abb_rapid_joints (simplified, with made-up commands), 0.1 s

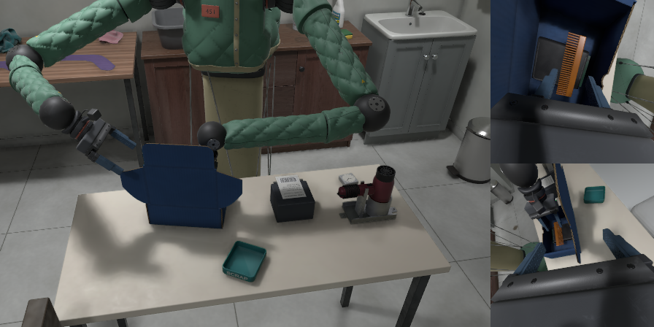R joints 49 56 -54 106 -71 64 -55, 733 -213 261, -1 77 -64, 100 0 -2, 110. L joints 57 32 -82 111 -117 72 -11, 633 -44 80, 2 -31 -95, -100 -5 0, 54. Torso joints 809. Base. Camera 1678 204 964, -80 -7 -60, -9 100 0
T_ROB_R: MoveAbsJ [49.0,56.3,-53.8,106.2,-70.7,64.3,-55.3], v10, fine, tool0;
T_ROB_R: g_MoveTo 110.0;
T_ROB_L: MoveAbsJ [56.6,32.2,-81.9,110.8,-117.0,72.3,-11.0], v10, fine, tool0;
T_ROB_L: g_MoveTo 54.3;
Set_torso [809.1];
Set_base [0.0,0.0,0.0];

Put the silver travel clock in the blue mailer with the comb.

T_ROB_R: MoveAbsJ [49.0,56.2,-53.8,106.2,-70.8,64.3,-55.3], v10, fine, tool0;
T_ROB_L: MoveAbsJ [57.8,35.8,-81.0,115.6,-115.5,73.2,-9.1], v300, fine, tool0;
T_ROB_L: g_MoveTo 58.3;
Set_base [0.0,0.1,0.0];
